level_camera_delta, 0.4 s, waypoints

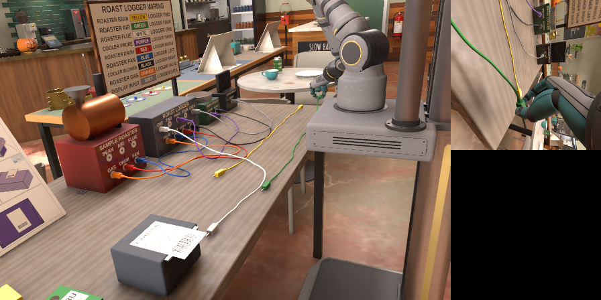R 359 376 1447, 23 82 53, -92 0 39, 3, tips 13 28 104, 13 51 105, 6 37 57. Base. Camera 448, -3 37 93, 100 8 0

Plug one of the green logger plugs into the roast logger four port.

R409478451500465500497t501512496i502489496m500500497 B500500500
